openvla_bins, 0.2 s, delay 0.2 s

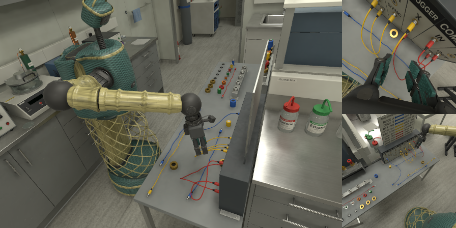R 131 142 921, 26 77 58, -3 61 -79, 47. Camera 875, -12 -79 -60

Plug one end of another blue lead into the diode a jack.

149 102 158 121 90 104 106
